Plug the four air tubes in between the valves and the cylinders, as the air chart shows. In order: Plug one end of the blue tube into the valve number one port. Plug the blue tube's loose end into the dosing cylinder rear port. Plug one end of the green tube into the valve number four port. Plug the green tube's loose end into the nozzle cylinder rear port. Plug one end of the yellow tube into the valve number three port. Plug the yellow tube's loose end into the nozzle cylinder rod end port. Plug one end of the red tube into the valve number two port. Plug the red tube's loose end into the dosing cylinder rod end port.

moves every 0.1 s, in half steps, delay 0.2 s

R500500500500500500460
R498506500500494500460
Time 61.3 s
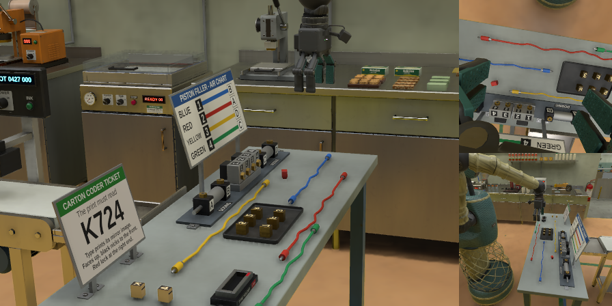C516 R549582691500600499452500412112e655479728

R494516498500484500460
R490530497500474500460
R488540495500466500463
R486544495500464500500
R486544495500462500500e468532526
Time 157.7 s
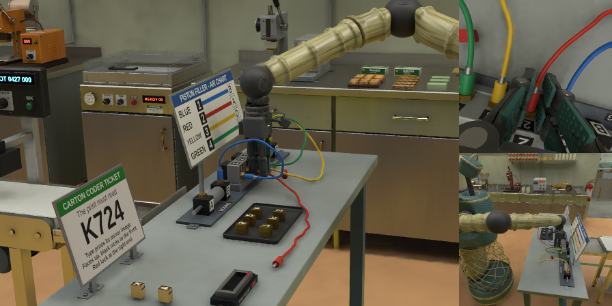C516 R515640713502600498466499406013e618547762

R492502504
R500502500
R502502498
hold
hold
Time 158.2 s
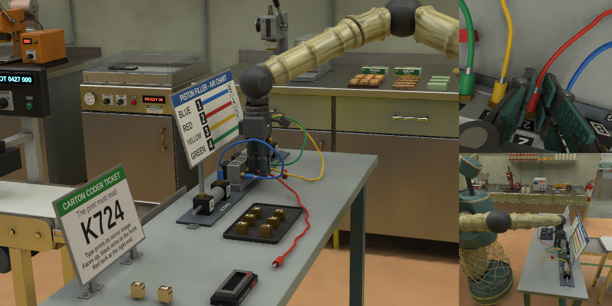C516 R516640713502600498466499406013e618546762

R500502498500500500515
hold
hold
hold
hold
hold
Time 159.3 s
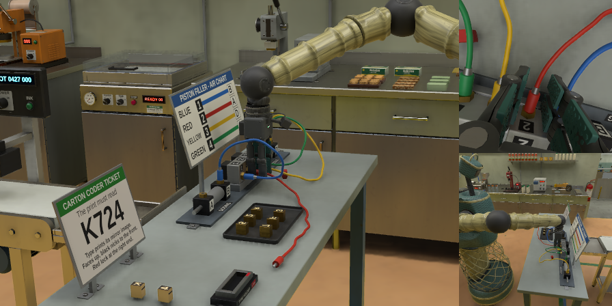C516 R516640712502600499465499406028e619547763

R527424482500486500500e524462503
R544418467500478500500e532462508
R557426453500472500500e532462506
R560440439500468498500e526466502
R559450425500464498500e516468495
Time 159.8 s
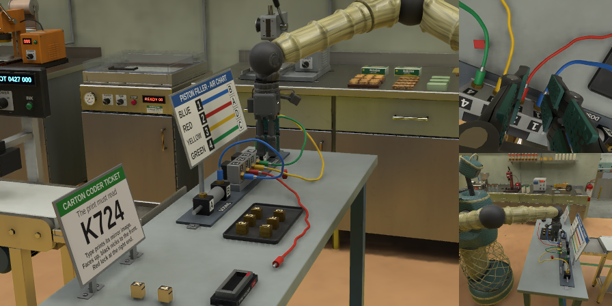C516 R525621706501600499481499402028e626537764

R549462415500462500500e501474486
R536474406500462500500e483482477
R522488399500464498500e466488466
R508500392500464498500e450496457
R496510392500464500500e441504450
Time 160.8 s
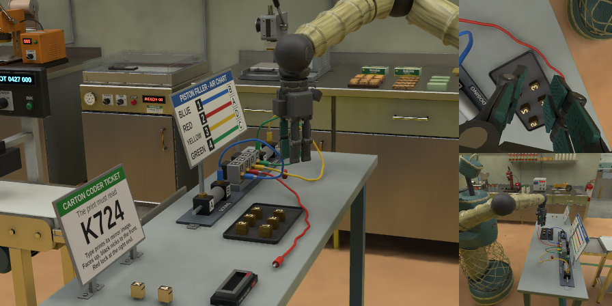C516 R533615652501600500547500412036e607532743

R476530398498470502500e440524428
R474530400498470500500e442528426
R476530400500470500500e443530422
R476534398500470502500e447530423
R478536400498470502500e451532421
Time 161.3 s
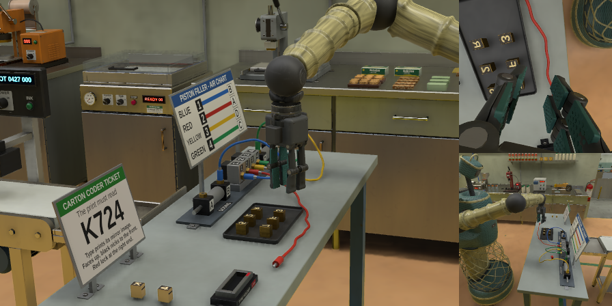C516 R527623624502600501571499430036e590539722

R480538403498470502500e457536423
R483542411500472502500e462536426
R489544423500474502500e468536436
R493542445498480502500e477534457
R496536474498486502500e487526479
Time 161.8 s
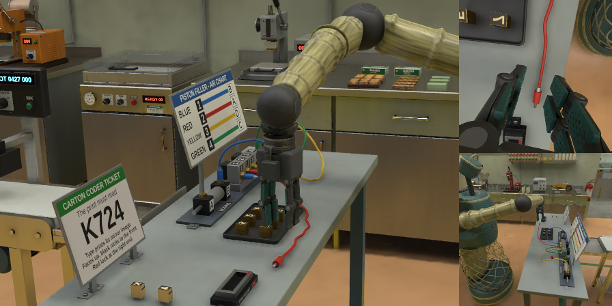C516 R522634598501600500588499452036e578549700

R498524492500492502500
R500510498
hold
hold
hold
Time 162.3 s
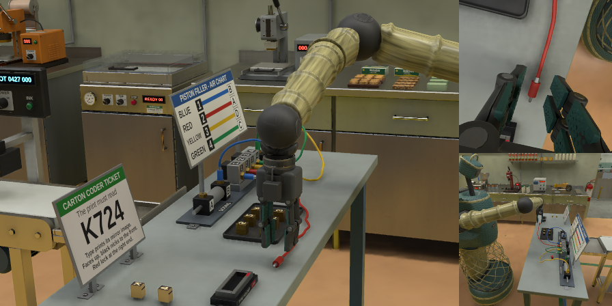C516 R521640594500600500591500458036e576552697

hold
R500512498500500500492
R500524496
R500532496
R500534498e494522500
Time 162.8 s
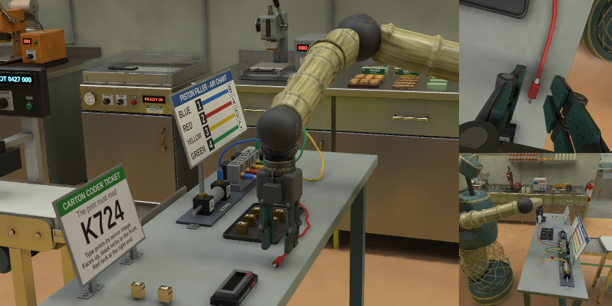C516 R521643594500600500591500458036e576553696

R500528500
R500518502
R500508500
hold
hold
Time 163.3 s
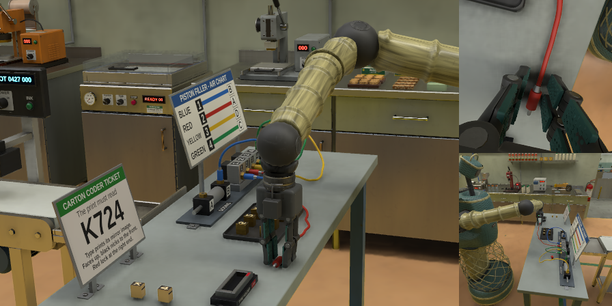C516 R521649594500600500591500458028e575557696

hold
hold
hold
R500500500500500500472
hold
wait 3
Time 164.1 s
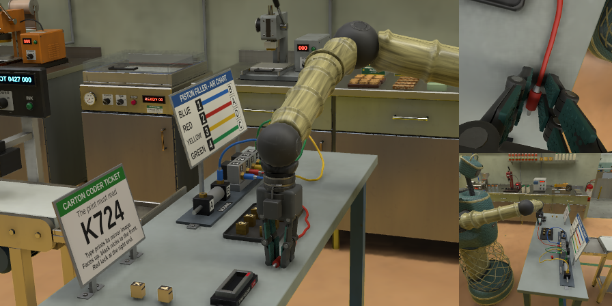C516 R521649594500600500591500458013e575557696

hold
R502492500502498498500
R502478502508494496500
R500470504516490493500
R498470504525484489500e495480448
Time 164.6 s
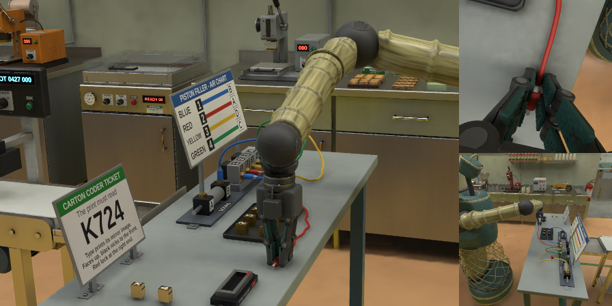C516 R521648594501600501591500460013e575555694

R496474508529482490500e495480442
R493476512531480492500e498478440
R491476519533480492500e499478442
R486476527533480492500
R478474539532480494500
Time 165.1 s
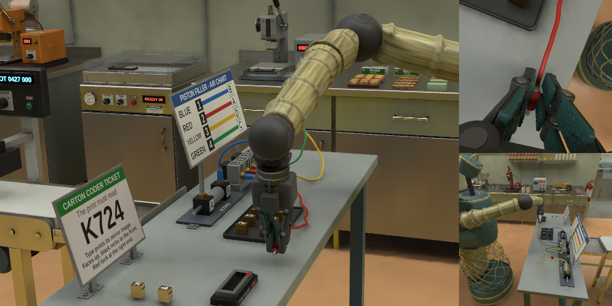C516 R520640597507596526597500475013e574550680

R469470552532480496500e504484468
R462466566532480498500e501498490
R456468573532480498500e500502500
R453470575532480500500e500500502
R458474570532480502500e502494500
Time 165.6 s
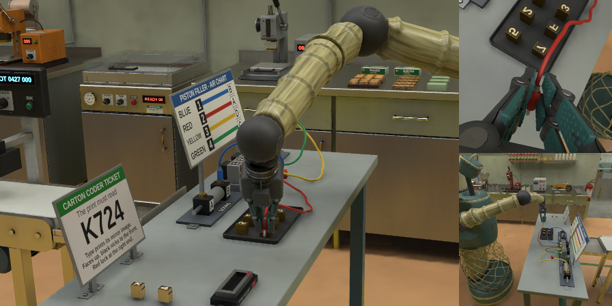C516 R512632611504584554600500494013e575546673

R460476566534480502500e502494498
R460478562534480502500e502498500
R462484558532478504500e502496502
R465486556532478506500e502494504
R467486554532480508500e502496506
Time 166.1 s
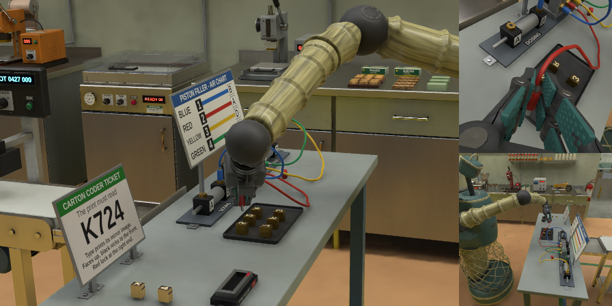C516 R500626629491564576599499513013e575545674

R467490552532480508500e504490502
R467492552531478510500e504486498
R467492550531478512500e504492506
R469498548529478512500e502498508
R469502550529480512500e502498508
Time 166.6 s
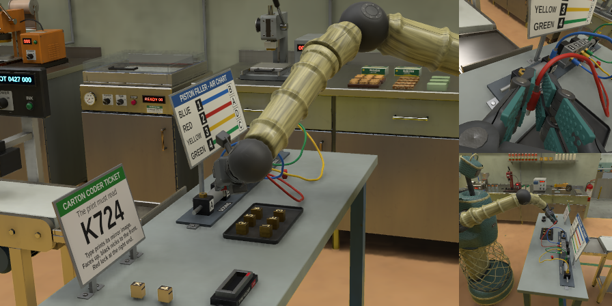C516 R491622644470537588595500532013e576543674

R471504548529480514500e499504512
R471508544527480514500e500506508
R476514539523482513500e498506500
R482514529517486511500e498506498
R489510517512490507500
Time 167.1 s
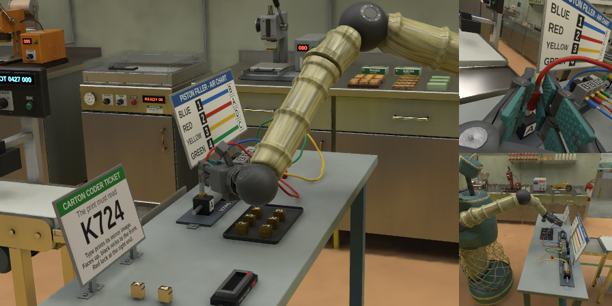C516 R482624657451508587587500549013e576544676

R496506508
hold
hold
R504508502
R506516506
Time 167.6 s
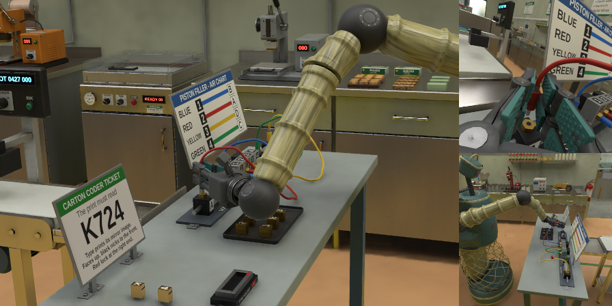C516 R480626660446500584584500554013e575545675

R504520506
R504520504
R502516502
R500510502e496512506
R500506498
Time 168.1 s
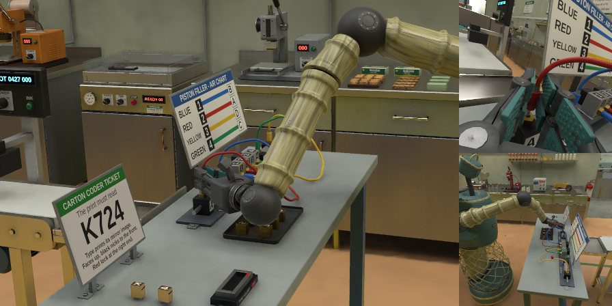C516 R481630662446500584584500554013e575547675

R500504498
hold
hold
R500508498
R500516498
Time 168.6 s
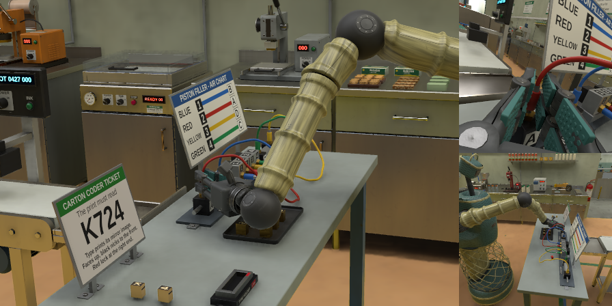C516 R481631662446500584584500554013e574549676

R500520498
R500522498
R500520498
hold
R500510500
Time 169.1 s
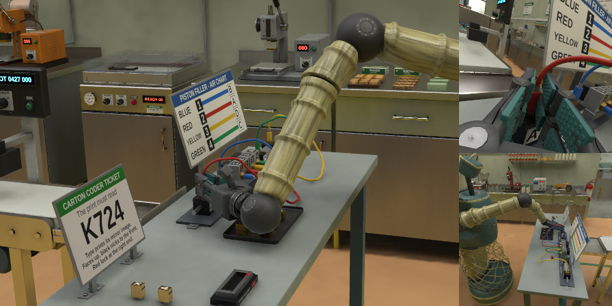C516 R481633662446498584584500554013e573550675

R500500500e503494510
R500498498e503496512
hold
hold
R500498498500500500515
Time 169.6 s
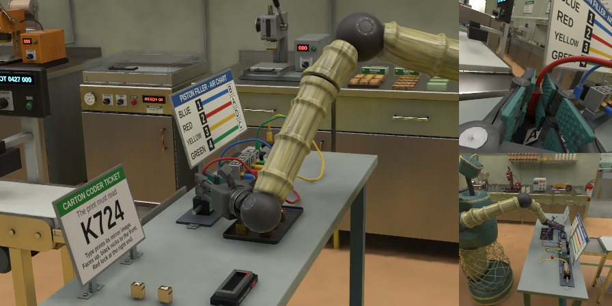C516 R481633662446500584584500554013e574550676

hold
hold
hold
R502500498
R511500485496500498500
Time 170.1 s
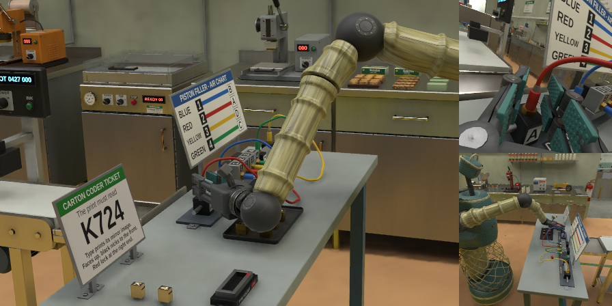C516 R481633662446500584584500554028e574550676

R520498471492498496500
R524494463485496489500
R527486458477494485500e512470531
R527462452475494482500e518458535
R525446445475494482500e520452527
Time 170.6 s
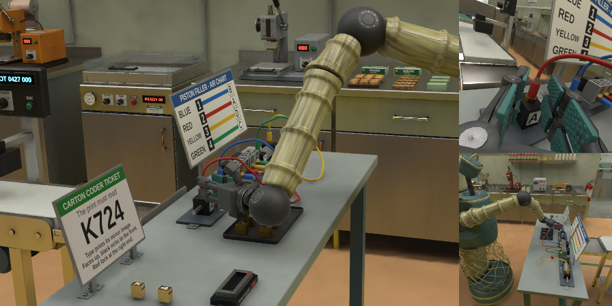C516 R487631653444514582582500557028e576545678

R524452435475494482500e517464521
R522468429473494480500e511478517
R526482435477494481500e507488512
R527484446481496485500e503494510
R522486459489498491500e502494502
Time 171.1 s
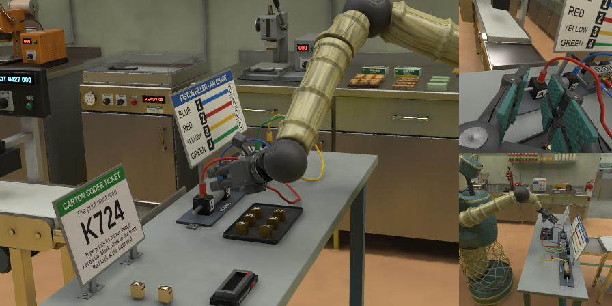C516 R494621636444542572579500562028e580536684

R516490473e500496494
R509496485498500500500e500498496
hold
hold
hold
